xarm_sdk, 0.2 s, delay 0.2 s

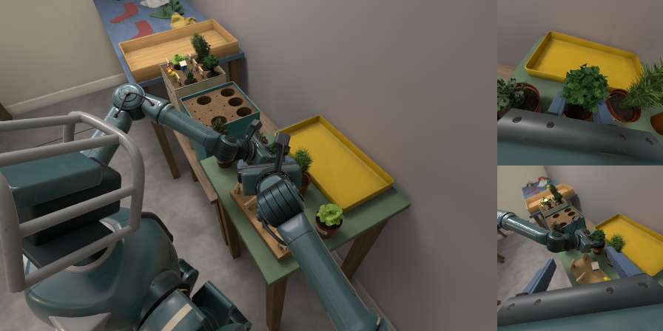R 392 -118 291, 60 63 -50, 72 -69 -1, 95. L 586 -21 95, 78 -32 -54, -37 -93 2, 40. Base. Camera 61 -384 770, 48 46 -75, 65 -76 -5
right.set_servo_cartesian([392.5, -117.8, 290.6, -178.7, -59.8, 44.9])
right.set_gripper_position(734)
left.set_servo_cartesian([586.2, -20.6, 95.3, 178.4, -57.1, -20.7])
left.set_gripper_position(311)
base.move(0.0, 0.0, 0.0)

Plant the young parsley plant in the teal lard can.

right.set_servo_cartesian([392.4, -117.8, 290.6, -178.7, -59.8, 44.8])
left.set_servo_cartesian([585.3, -20.8, 163.4, 178.4, -57.2, -20.7])
left.set_gripper_position(289)
base.move(-0.2, 0.1, 0.0)
